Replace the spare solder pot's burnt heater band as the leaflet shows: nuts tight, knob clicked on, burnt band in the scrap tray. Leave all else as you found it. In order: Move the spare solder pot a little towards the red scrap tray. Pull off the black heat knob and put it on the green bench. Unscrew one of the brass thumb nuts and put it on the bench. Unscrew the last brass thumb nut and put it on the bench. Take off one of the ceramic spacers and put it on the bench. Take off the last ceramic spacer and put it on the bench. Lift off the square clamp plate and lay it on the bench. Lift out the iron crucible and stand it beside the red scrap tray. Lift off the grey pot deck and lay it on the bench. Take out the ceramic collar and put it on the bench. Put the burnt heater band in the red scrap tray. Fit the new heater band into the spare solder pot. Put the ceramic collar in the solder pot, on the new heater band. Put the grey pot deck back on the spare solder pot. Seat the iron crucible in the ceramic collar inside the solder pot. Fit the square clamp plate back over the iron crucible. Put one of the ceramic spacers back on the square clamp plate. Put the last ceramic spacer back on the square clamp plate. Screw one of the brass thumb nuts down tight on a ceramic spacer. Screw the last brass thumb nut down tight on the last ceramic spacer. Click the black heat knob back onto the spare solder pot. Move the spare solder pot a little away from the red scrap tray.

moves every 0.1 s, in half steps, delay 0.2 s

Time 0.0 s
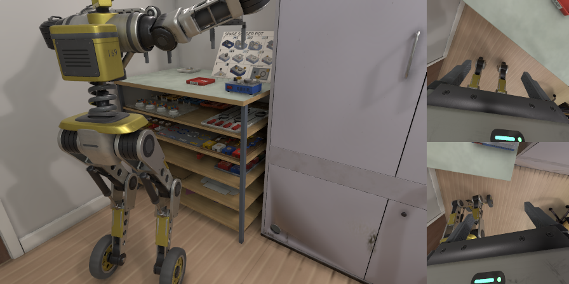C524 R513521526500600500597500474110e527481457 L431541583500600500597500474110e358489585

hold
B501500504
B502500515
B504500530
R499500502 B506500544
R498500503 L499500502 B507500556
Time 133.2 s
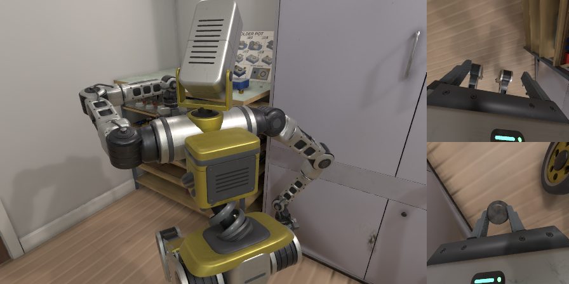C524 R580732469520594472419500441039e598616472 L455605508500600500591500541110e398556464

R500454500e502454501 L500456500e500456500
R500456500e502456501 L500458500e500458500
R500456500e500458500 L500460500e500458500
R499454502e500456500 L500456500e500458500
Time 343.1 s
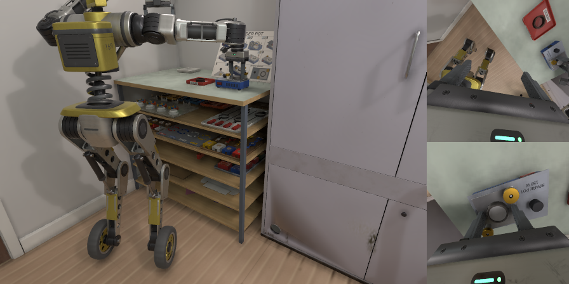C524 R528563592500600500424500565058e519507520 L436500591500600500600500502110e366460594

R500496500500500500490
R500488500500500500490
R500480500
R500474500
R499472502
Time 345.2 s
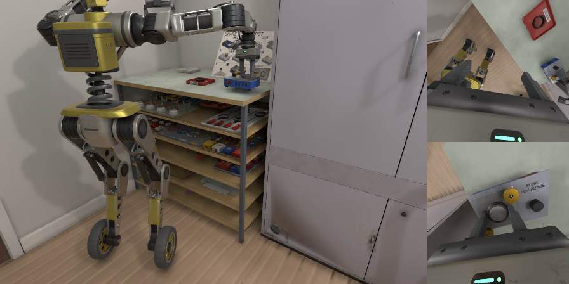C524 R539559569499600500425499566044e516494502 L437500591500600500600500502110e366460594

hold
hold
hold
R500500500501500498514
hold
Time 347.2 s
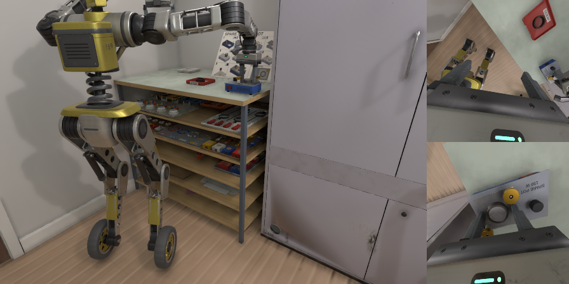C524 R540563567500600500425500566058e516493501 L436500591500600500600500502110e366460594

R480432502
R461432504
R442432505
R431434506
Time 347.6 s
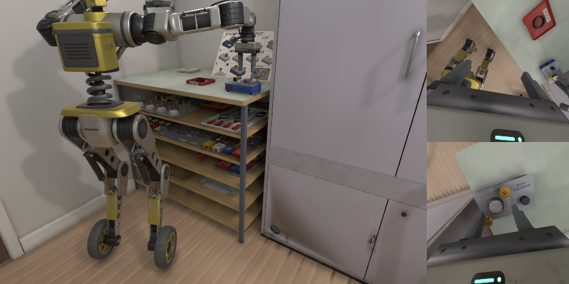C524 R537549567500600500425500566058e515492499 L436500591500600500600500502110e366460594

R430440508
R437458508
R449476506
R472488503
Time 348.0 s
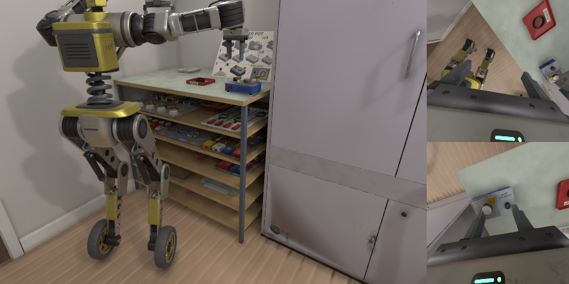C524 R523536569500600501425500566058e514491497 L436500591500600500600500502110e366460594

hold
R499500502
hold
hold
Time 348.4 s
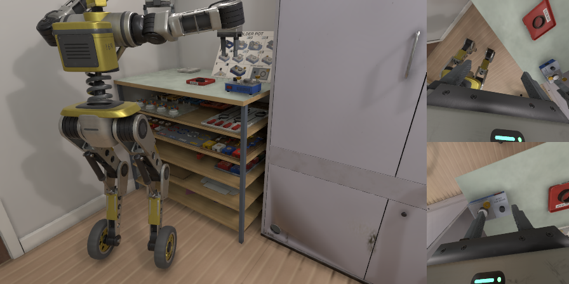C524 R518534569500600500425500566058e515492498 L436500591500600500600500502110e366460594

hold
hold
hold
hold
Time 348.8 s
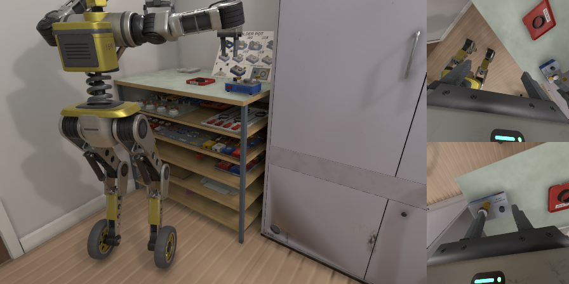C524 R517534569500600500425499566058e515492498 L436500591500600500600500502110e366460594

hold
hold
hold
hold
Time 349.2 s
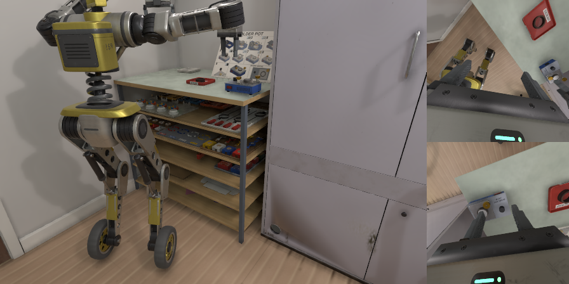C524 R517534569500600500425499566058e515492498 L436500591500600500600500502110e366460594

done
